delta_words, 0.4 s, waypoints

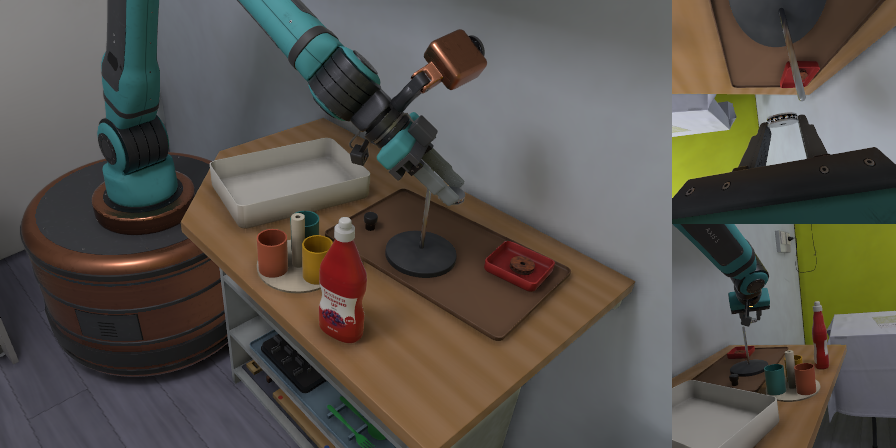R 186 444 744, 74 61 -27, 34 0 94, 38. Camera 1287, 1 57 82, 100 -2 0

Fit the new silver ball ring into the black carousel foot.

R left 27 up 7 away 39 tipaway 0 close 5
